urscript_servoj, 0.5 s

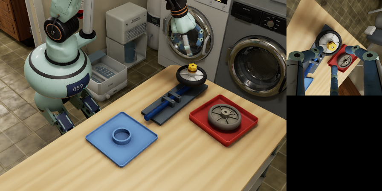R joints -15 11 84 7 57 6, 530 171 209, 26 22 -94, 96 5 28, 61, tips 0 -38 147, 33 19 147, -33 19 146. Torso joints 158. Camera 1061 -766 861, -48 59 -65, 77 64 3
servoj([-0.2553, 0.1853, 1.4609, 0.1278, 0.9944, 0.1111])
rq_move(146)
set_thumb([0.000, -0.038, 0.147])
set_index([0.033, 0.019, 0.147])
set_middle([-0.033, 0.019, 0.146])
set_torso([0.158])

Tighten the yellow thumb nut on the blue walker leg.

servoj([-0.1232, -0.1005, 1.8959, 0.7821, 0.5828, -0.5070])
rq_move(147)
set_index([0.034, 0.019, 0.147])
set_middle([-0.033, 0.020, 0.146])
